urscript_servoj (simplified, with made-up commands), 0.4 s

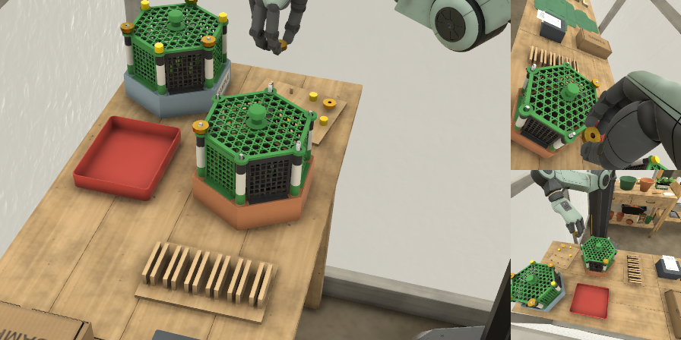R joints 84 31 78 39 -107 -81, 256 -539 268, 0 -1 -100, 99 15 0, 21, tips 20 34 149, 31 73 150, 8 74 150, -13 52 67. Torso joints 834. Camera 1018 432 1038, -44 -60 -67, -82 57 3
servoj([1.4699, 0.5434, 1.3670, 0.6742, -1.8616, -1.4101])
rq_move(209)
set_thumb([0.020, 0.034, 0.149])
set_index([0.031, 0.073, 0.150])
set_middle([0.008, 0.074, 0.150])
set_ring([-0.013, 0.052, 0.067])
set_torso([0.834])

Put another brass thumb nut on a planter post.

servoj([1.4125, 0.6009, 1.1299, 0.6519, -1.8579, -1.6855])
rq_move(242)
set_thumb([0.020, 0.047, 0.145])
set_index([0.030, 0.068, 0.148])
set_middle([0.008, 0.067, 0.147])
